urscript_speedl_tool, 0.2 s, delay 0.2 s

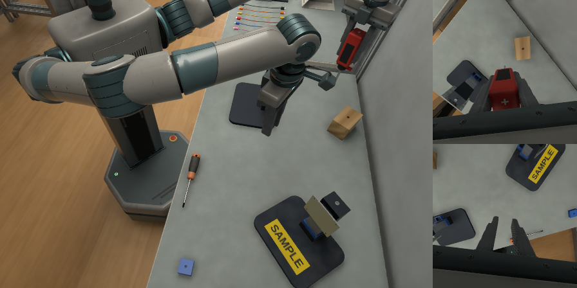R 149 554 438, 0 100 0, -61 0 -79, 31. L 415 521 698, 1 100 1, 70 0 -71, 42. Base. Camera 850, 1 83 56, 100 -1 0

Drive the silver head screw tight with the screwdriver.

speedl(in_tool([0.000, 0.000, 0.000, 0.00, 0.00, 0.00]), a=5) # right
rq_move(194) # right
speedl(in_tool([-0.090, -0.194, -0.095, -0.02, 0.00, 0.00]), a=5) # left
rq_move(192) # left
set_base([0.000, 0.000, 0.00])
